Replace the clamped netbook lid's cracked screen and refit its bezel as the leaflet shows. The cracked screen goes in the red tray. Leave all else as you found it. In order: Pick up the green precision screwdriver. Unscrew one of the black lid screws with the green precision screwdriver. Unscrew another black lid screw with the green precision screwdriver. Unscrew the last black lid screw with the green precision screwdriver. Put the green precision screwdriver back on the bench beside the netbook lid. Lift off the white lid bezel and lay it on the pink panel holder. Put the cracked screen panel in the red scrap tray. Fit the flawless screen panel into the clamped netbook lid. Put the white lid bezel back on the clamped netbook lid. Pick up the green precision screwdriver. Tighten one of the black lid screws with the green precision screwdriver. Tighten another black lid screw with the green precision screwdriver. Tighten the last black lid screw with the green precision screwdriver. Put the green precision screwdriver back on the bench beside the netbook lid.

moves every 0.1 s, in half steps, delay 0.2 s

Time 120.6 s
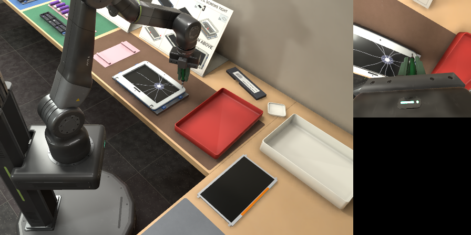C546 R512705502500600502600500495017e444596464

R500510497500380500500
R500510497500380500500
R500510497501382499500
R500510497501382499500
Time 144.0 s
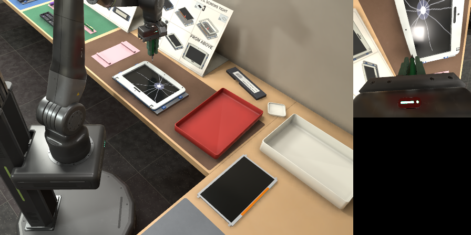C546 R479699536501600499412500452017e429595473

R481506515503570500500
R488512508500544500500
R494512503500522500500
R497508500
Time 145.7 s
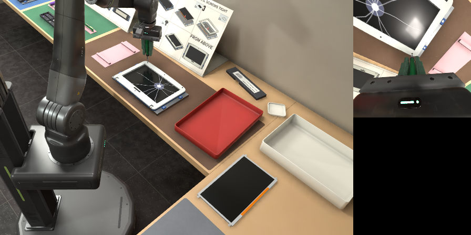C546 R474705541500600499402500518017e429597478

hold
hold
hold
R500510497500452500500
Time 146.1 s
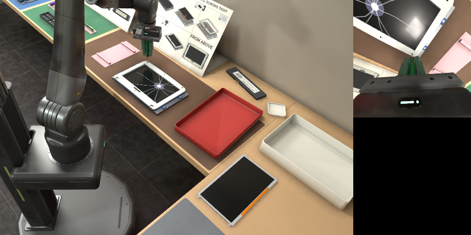C546 R474705541500600499402500518017e429597478

R500512497500402500500
R500512500499384501500
R500512500499382501500
R501512499500382500500
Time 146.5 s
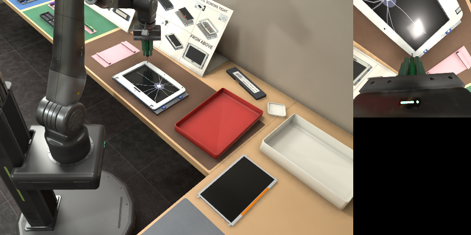C546 R474705541501600500402501482017e428597478

R501512499501382499500
R501512499500382500500
R500512500499382499500
R500512500500384500500
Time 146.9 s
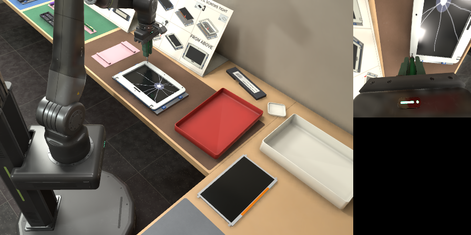C546 R474705541501600500463501407017e428597478

R501512499500384500500
R501512499500382500500
R500512500501382499500
R500512500501382499500
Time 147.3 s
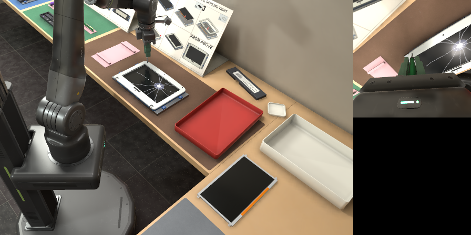C546 R474705541501600500539500408017e428597477

R500512500501382499500
R500512500500382500500
R500512500500382500500
R500512500500382500500
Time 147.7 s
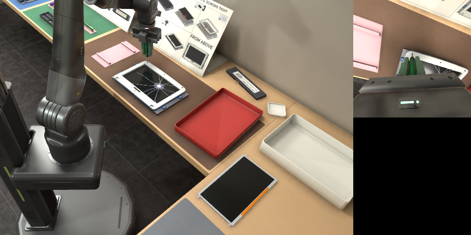C546 R474705541500600501599500485017e428596477

R500512500503384500500
R500512500503384500500
R500512500500382500500
R500512500500382500500
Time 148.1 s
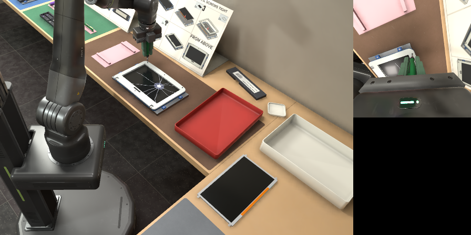C546 R474705541499600501574500567017e429597477

R500512500500382500500
R500512500503382500500
R500512500501382501500
R500512500500382500500
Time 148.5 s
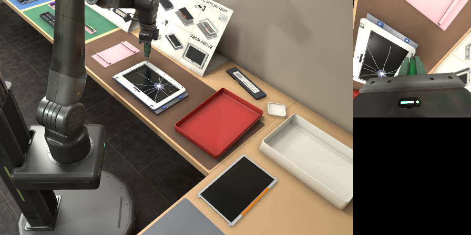C546 R474705541499600499493500600017e429597478

R500512500500390500500
R499512499501432501500
R499512499501476501500
hold
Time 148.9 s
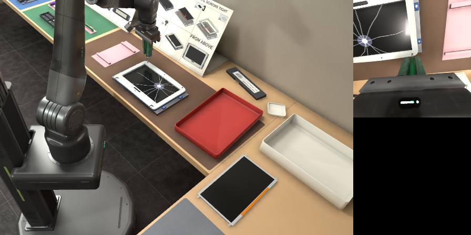C546 R474705541499600498423500563017e429597478

hold
hold
hold
hold
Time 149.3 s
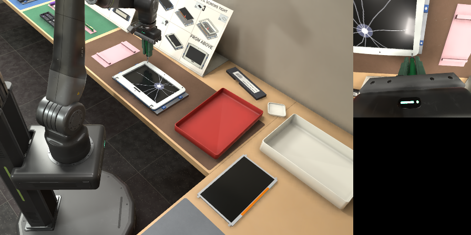C546 R474705541499600499420500560017e429597478

hold
hold
hold
R499504499500506500500
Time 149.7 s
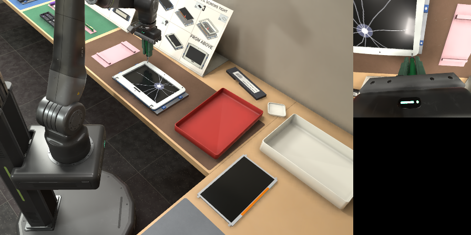C546 R474705541499600499420500560017e429597478

R499496499500518500500
R499494499501556501500
R500494497501594501500
R500496497500610500500
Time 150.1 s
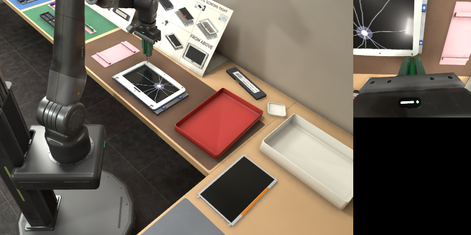C546 R474705541499600499428500569017e429597477

R499498499499612499500
R499500499500612500500
R499500499500614500500
R500498500500614500500
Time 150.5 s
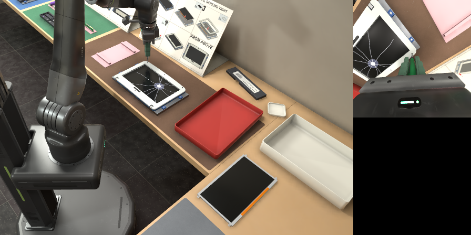C546 R474704541499600500503500600017e428596477

R500498500500614500500
R501498499500614500500
R500498497500612500500
R499500499500612500500
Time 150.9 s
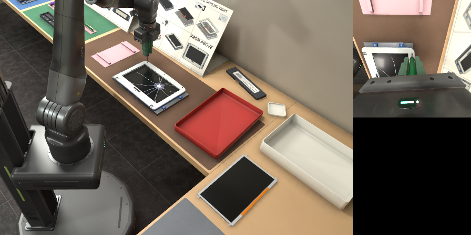C546 R474704541499600501579500561017e428596477

R500500500500614500500
R501500499500614500500
R500498497501614501500
R499498499501614501500
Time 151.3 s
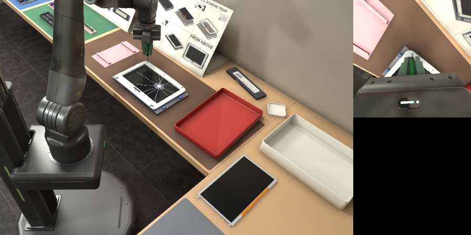C546 R474704541501600501598500478017e428596477

R500498497500614500500
R500500497500614500500
R500500497500614500500
R500498497500614500500
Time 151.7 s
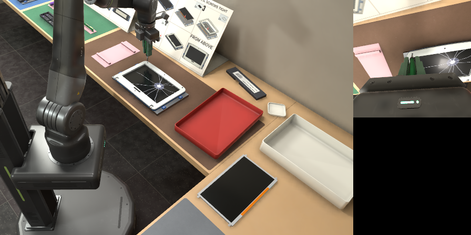C546 R474704541501600501555500417017e428596477

R500498497500612500500
R500498497500612500500
R501500499500614500500
R499500499501614499500
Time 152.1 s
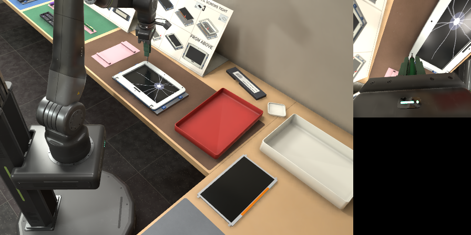C546 R474704541501600499461500408017e428596477

R499498499501614499500
R499498499500614500500
R500500497501606501500
R500508497500572500500
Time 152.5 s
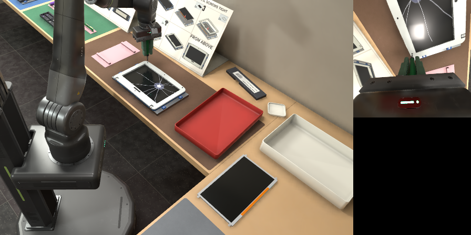C546 R474704541501600499404500472017e428597477

R499512499500536500500
R499510499
R499510499500502500500
hold
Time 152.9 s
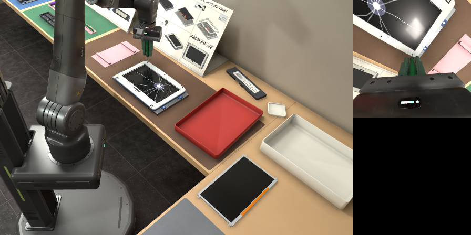C546 R474705541500600499401500517017e429597478

hold
R499510499501450501500
R499510499500400500500
R500510500500384500500
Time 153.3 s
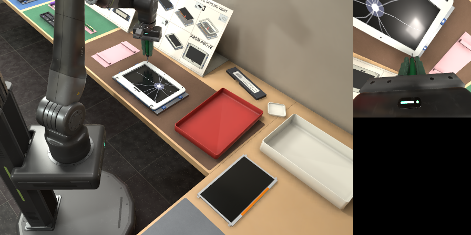C546 R474705541500600499402501518017e429597478

R500510500499382501500
R500510500499380501500
R499510499500380500500
R500510497501382501500
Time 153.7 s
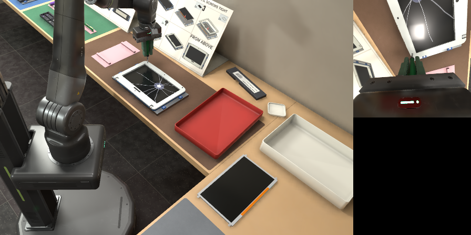C546 R474705541501600499426500432017e428597478

R501510499500382500500
R500510500500380500500
R500510500500380500500
R500510500500382500500
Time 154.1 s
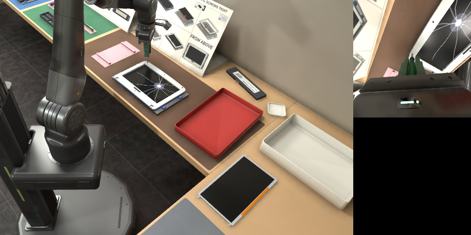C546 R474705541502600500507500400017e428596477

R499510499500382500500
R499510499501382499500
R500510500501382499500
R500510500500380500500
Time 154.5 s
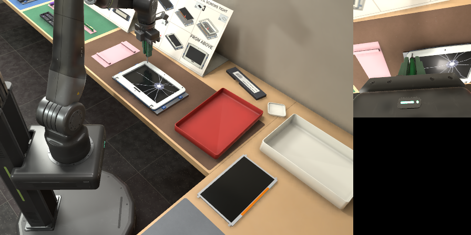C546 R474705541501600501582500443017e428596477

R500510500500380500500
R500510500501382499500
R500510500501382499500
R501510499501380499500
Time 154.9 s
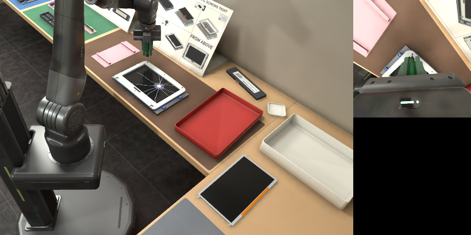C546 R474705541499600501598500518017e428597477

R501510499501380499500
R500510500500382500500
R500510500500382500500
R500510500501380499500
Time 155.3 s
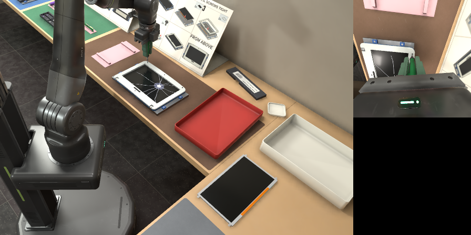C546 R474705541499600500537500593017e429597478

R501510499503380500500
R501510499501382501500
R500510500500390500500
R500510500501430499500
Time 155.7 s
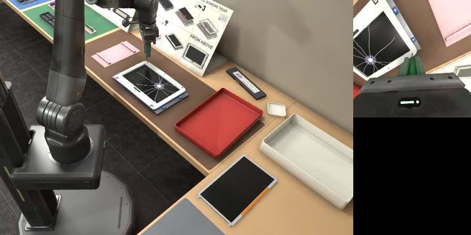C546 R474705541499600499451500587017e429597478

hold
R499510499501494501500
hold
R500510500500498500500
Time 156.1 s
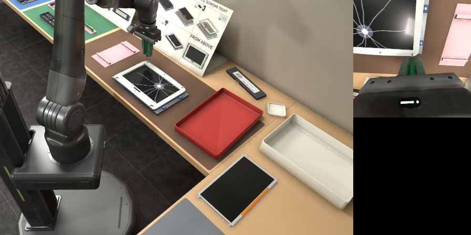C546 R474705541499600499420500560017e429597478

hold
R499510499500500500500
R499502499500504500500
R499496499501516501500
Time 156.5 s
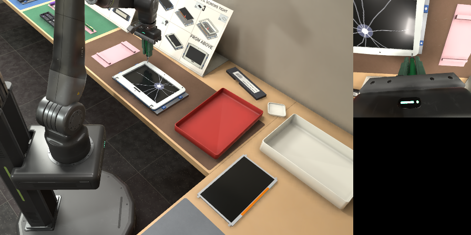C546 R474705541499600499420500560017e429597478

R499494499501556501500
R500494497500594500500
R500496497500610500500
R499498499500612500500
